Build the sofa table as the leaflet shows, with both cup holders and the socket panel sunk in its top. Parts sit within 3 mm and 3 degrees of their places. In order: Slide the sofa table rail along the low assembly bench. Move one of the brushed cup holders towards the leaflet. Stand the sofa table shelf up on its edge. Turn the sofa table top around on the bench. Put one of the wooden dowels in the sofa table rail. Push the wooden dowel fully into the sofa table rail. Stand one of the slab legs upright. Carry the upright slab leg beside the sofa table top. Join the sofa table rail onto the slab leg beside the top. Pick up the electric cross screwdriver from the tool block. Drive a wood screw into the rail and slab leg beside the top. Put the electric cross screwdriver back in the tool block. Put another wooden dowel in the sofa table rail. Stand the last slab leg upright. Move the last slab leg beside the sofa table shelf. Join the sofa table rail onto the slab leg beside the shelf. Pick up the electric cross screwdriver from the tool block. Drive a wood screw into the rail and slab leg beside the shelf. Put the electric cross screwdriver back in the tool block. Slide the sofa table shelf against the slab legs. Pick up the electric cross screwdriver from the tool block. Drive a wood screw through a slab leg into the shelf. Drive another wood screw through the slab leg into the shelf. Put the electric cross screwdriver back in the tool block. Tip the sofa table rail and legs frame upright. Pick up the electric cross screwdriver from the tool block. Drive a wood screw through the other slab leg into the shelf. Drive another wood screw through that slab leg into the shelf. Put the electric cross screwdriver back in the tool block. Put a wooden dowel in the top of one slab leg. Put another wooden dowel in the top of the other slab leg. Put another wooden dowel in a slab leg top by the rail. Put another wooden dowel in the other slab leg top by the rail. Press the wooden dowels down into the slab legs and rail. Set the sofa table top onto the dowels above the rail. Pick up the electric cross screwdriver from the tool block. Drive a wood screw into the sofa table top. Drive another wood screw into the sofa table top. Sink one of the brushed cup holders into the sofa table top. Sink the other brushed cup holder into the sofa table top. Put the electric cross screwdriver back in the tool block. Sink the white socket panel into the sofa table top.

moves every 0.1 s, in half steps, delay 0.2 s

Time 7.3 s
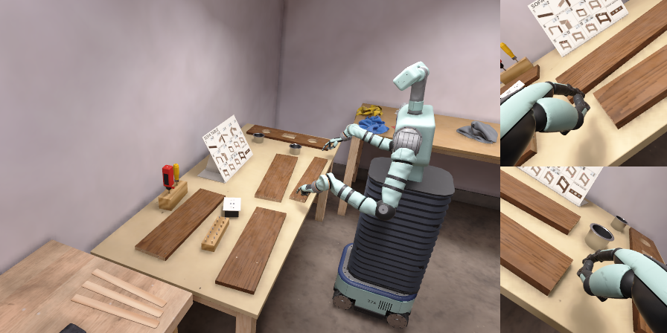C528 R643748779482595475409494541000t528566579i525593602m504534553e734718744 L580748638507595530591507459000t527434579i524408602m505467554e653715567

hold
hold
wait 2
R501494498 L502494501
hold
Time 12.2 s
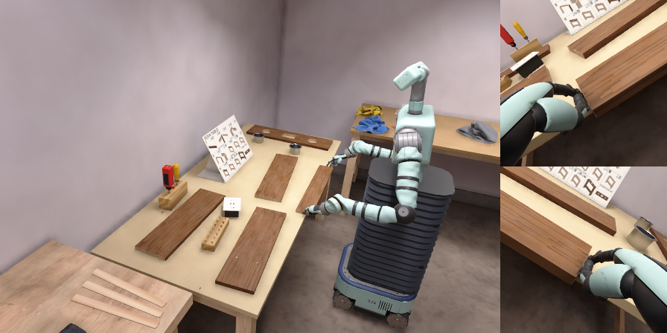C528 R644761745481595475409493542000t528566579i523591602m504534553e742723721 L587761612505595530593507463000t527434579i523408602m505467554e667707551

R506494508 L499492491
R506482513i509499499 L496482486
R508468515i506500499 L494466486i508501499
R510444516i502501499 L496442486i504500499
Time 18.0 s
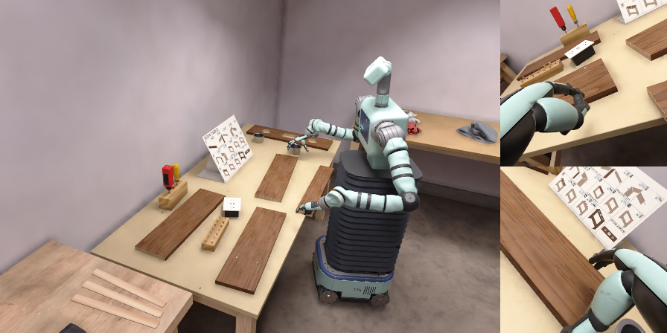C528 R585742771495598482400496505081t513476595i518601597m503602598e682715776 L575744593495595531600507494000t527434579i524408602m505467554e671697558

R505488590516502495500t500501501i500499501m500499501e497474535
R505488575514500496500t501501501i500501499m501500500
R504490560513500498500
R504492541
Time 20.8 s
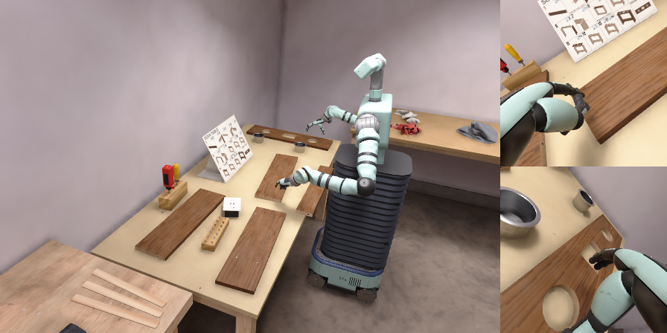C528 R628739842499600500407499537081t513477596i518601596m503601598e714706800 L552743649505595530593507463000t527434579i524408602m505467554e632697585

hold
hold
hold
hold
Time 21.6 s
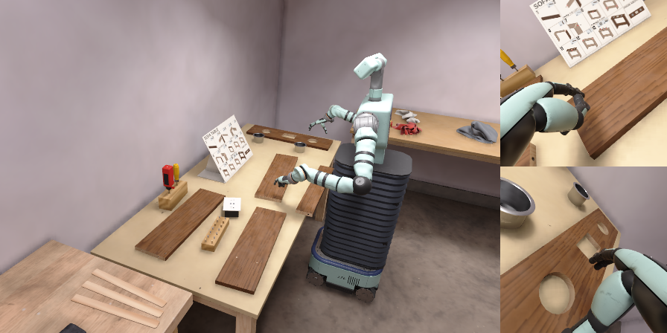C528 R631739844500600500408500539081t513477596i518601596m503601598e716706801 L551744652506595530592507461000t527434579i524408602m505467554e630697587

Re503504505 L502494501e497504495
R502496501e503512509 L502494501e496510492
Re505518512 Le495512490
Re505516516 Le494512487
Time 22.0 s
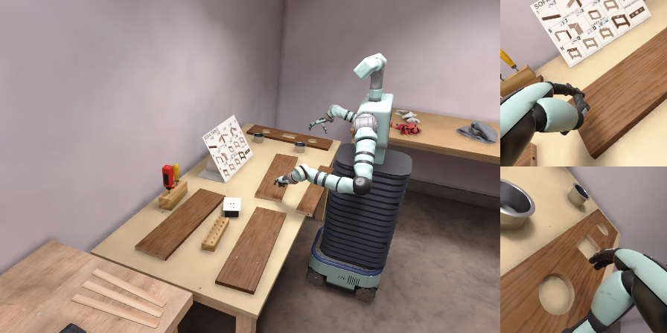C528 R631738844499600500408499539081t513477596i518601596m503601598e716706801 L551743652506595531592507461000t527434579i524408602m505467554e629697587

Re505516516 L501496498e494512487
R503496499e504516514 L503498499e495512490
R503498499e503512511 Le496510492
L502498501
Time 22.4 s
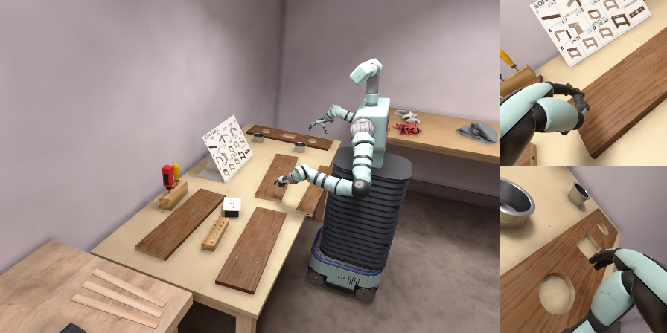C528 R631739844500600500408500539081t513477596i518601596m503601598e717710804 L551744652506595530592507461000t527434579i524408602m505467554e628700585

L502498501
hold
hold
hold
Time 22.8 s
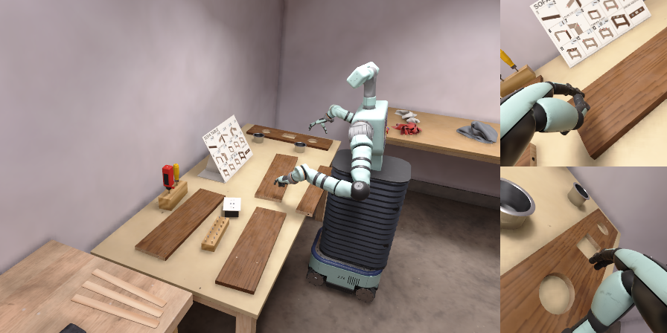C528 R631738844500600500408499539081t513477596i518601596m503601598e718711806 L551743652506595530592507461000t527434579i524408602m505467554e628701584

R494498494500498500500
R484498484500496500500
R473498472500492500500
R464498461500488500500
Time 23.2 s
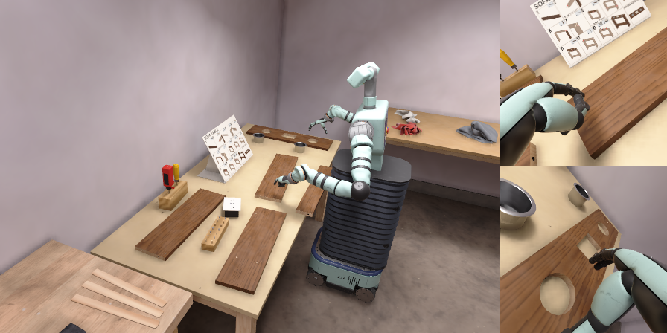C528 R631739843500600500408499538081t513477596i518601596m503601598e717711806 L551744652506595531592507461000t527434579i524408602m505467554e628701584

R451498449500486500500
R440498439500484500500e453518508
R435498435500482500500e445520507
R433498434500480500500e443516509
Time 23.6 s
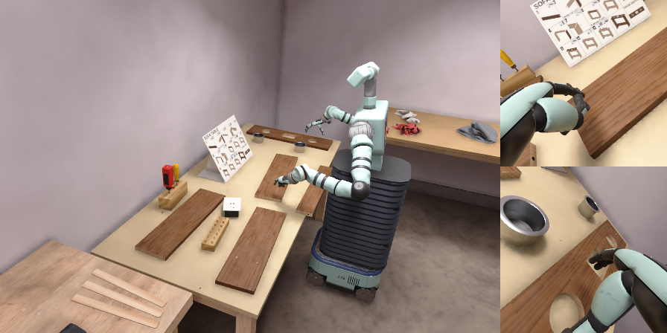C528 R622739835500600500405500531081t513477596i518601596m503601598e712713808 L551744652506595531592507461000t527434579i524408602m505467554e628701584

R433496434499480502500e439514506
R437496435497482501500e439514501
R448498445497484501500
R459498457499488502500
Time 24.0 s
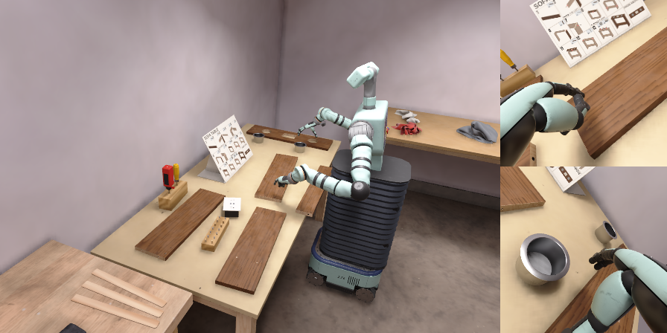C528 R607739820500600501401500516081t513477596i518601596m503601598e699716809 L551744652506595531592507461000t527434579i524408602m505467554e628701584

R472498470500492500500
R483498482500494500500
R492498491
hold
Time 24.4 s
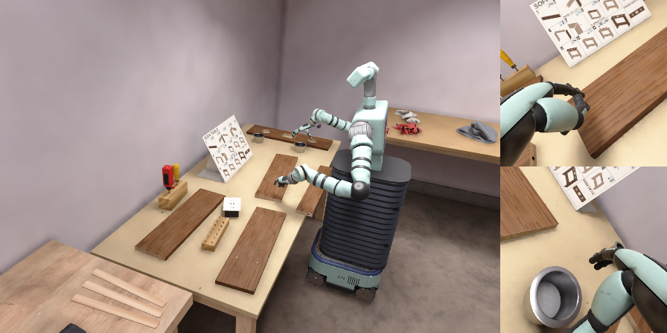C528 R597739810500600501400500507081t513477596i518601596m503601598e689718809 L551744652506595531592507461000t527434579i524408602m505467554e628701584

hold
hold
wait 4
R502506501
R502518501
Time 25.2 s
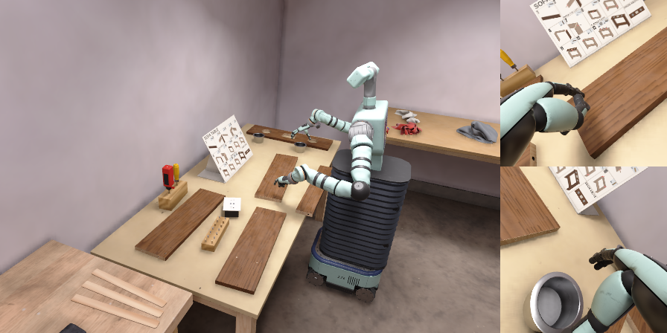C528 R596739809500600500400500506081t513477596i518601596m503601598e688718809 L551744652506595531592507461000t527434579i524408602m505467554e628701584

R502532501
R502542501
R503542499
R503536499e502516480
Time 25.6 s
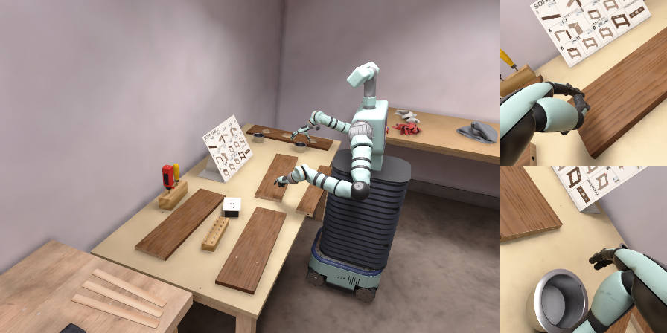C528 R596742809500600500400500506081t513477596i518601596m503601598e689720808 L551744652506595531592507461000t527434579i524408602m505467554e628701584

R502524501
R502512501
R502504501
hold
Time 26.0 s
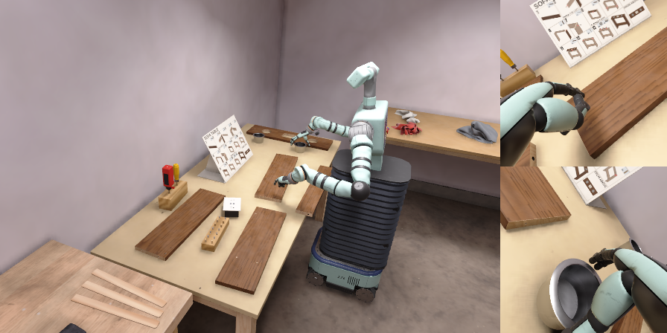C528 R596752809500600500400500506081t513477596i518601596m503601598e690723804 L551744652506595531592507461000t527434579i524408602m505467554e628701584

hold
hold
Rt500505503i500497503m500495503
hold
Ri500495503m500496503
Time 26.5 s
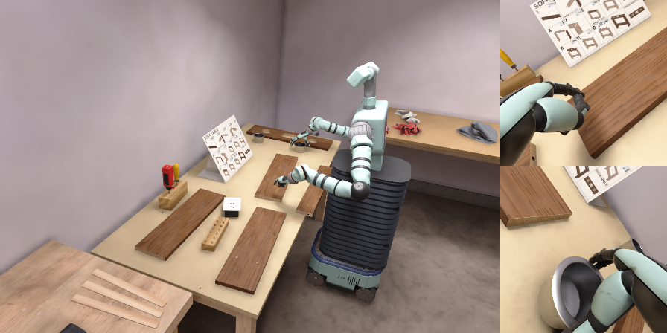C528 R596753810500600500400500506081t513478596i518601597m503601598e690723803 L551744652506595531592507461000t527434579i524408602m505467554e628701584

Ri500493504m500496503
Rt500502501i500494504m500496503
Ri500495503m500495503
Rt500502501i500493503m500495502
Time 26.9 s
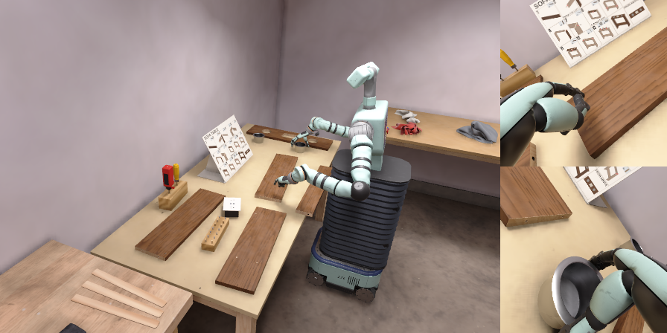C528 R596753810500600500400500506081t513483599i518595601m503595602e690723803 L551744652506595531592507461000t527434579i524408602m505467554e628701584

Rt500503502i500498501m500494502
Rt500503502m500495501
Rt500498499m500496500
Rm500495500
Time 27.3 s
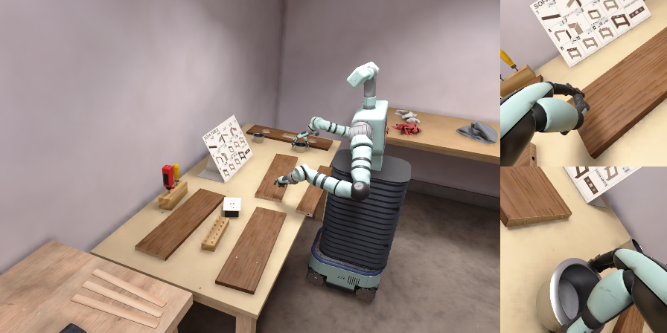C528 R596753810500600500400500506081t513484601i518591603m503589605e690723803 L551744652506595531592507461000t527434579i524408602m505467554e628701584

Rt500499499m500495500
Rm500494500
Rm500495500
Rm500495500
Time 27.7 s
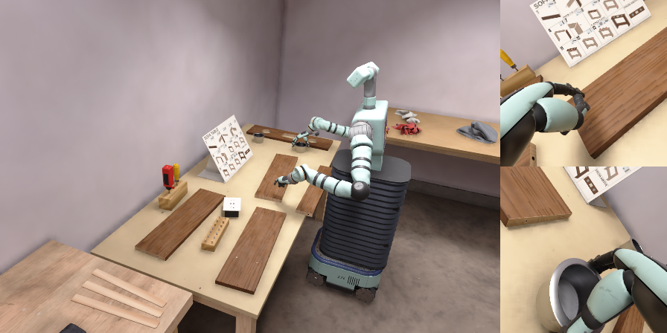C528 R596753810500600500400500506081t513482600i518592603m503583605e690723803 L551744652506595531592507461000t527434579i524408602m505467554e628701584

Rm500495500
Rm500495500
Rm500495500
Rm500495500
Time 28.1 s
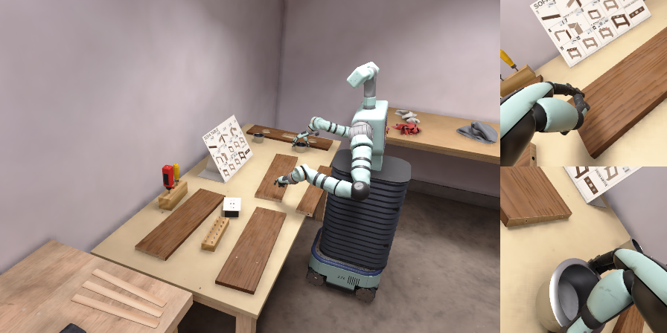C528 R596753810500600500400500506081t512482600i518592603m503576605e690723803 L551744652506595531592507461000t527434579i524408602m505467554e628701584

Rt500504501i500496501m500499500
Rt500511504i500492503m500498500
Rt500518505i500488504m500495500
Rt500518504i500488503m500493499
hold
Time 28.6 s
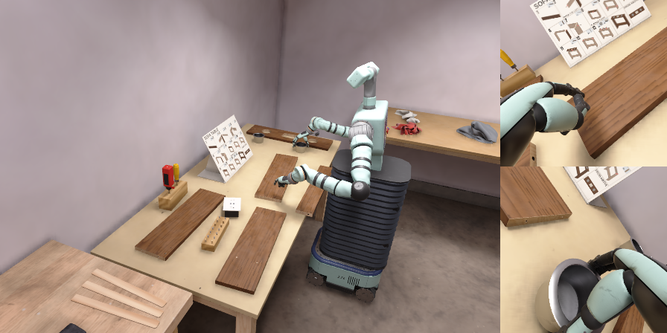C528 R596753810500600500400500506081t513486601i518588605m503574605e690723803 L551744652506595531592507461000t527434579i524408602m505467554e628701584

R500500500t500513503i499486504m500491499
hold
Rt499511502i499486504
R502498501
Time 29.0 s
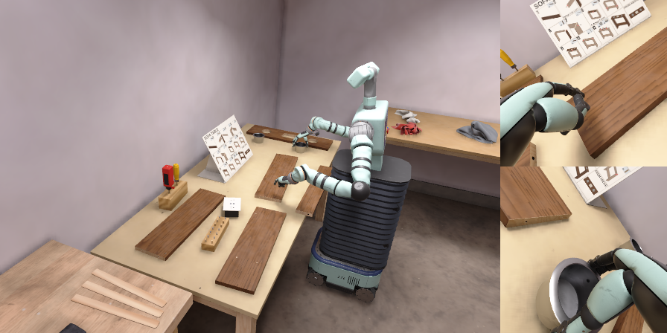C528 R596752809500600500400500506081t513489602i518590604m503575605e690723804 L551744652506595531592507461000t527434579i524408602m505467554e628701584

R502492501
R496484501
R485476501
R469472505i499485503m502490498
R446472510
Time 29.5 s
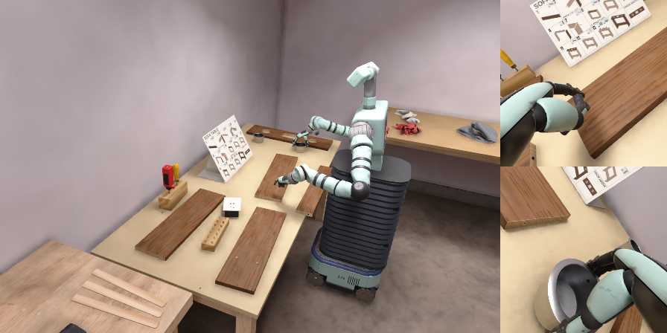C528 R595751810500600500400500506079t513490603i518589604m502575606e690722804 L551744652506595531592507461000t527434579i524408602m505467554e628701584

R426476514t497509501m502488498
R411482515
R402488517e401484495
R398492515e399480488
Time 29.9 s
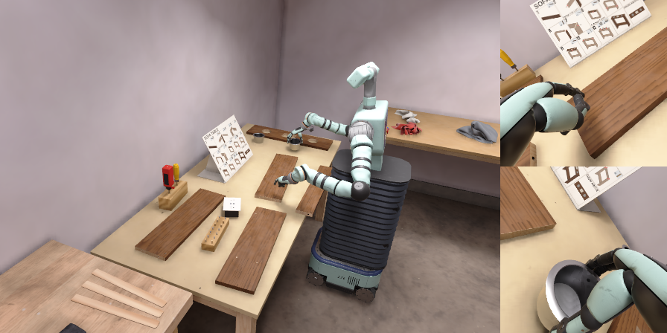C528 R583746812500600500400500506078t514491603i519587605m503576605e677720807 L551744652506595531592507461000t527434579i524408602m505467554e628701584

R398496517e399470486
R400500518
R409504515
R423508511
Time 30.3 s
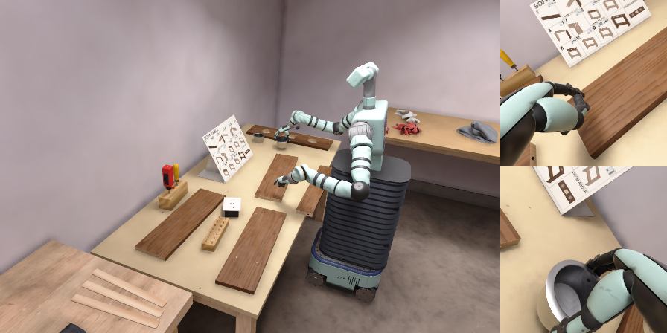C528 R560745816501600500400501506078t513491603i519587605m503576605e654715806 L551744652506595531592507461000t527434579i524408602m505467554e628701584

R443512509t496508501i498486503
R464516507
R484518505
R497516501
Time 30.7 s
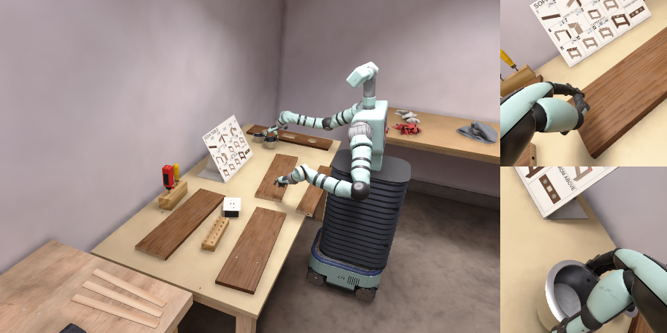C528 R543748818501600500400501506078t513491603i519587605m503576605e637705802 L551744652506595531592507461000t527434579i524408602m505467554e628701583

R503512499
R503512499t499508501m502488499
R503512499
hold
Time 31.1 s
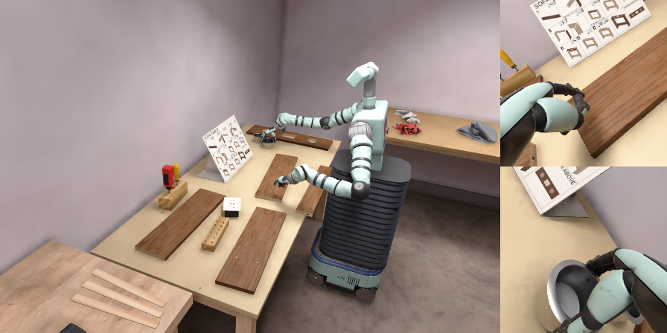C528 R540751819500600500400500506079t511490603i518587605m503576605e634704800 L551744652506595531592507461000t527434579i524408602m505467554e628701583

hold
hold
Rt500504501i499493502m501494500
Rt500501500i500499500m500499500
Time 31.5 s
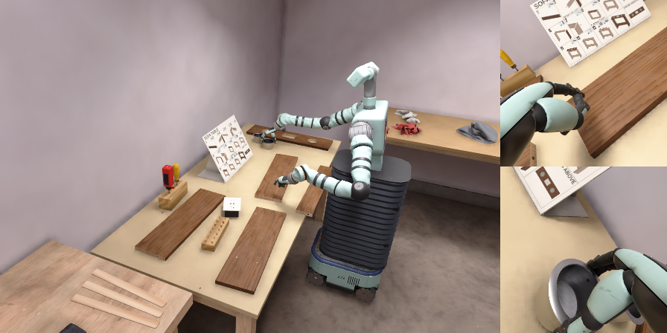C528 R540751819499600500400499506079t511490603i518587605m504576606e634704800 L551744652506595531592507461000t527434579i524408602m505467554e628701584

Rt500499500i500501500m500501500
Rt500499500m500502500
Rt500499500i500500501m500502500
Rt500499500i500499500m500503500
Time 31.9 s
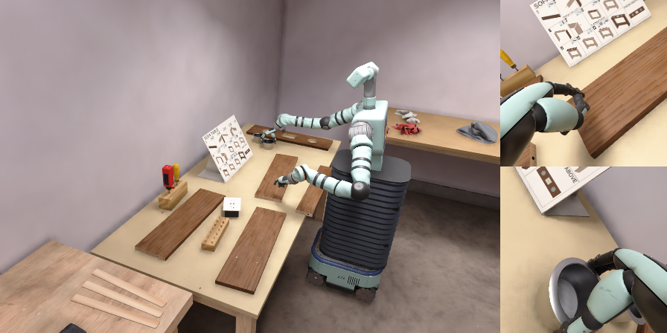C528 R540752819499600500400499506081t511488602i518591603m503578606e634704800 L551744652506595531592507461000t527434579i524408602m505467554e628701584

Rt501497499i500504497m500512500
R504502501t501493495i500513491m500518495
Rt503490493i500516487m500519492
Rt501492493i500511490
Rt500496495i500502498
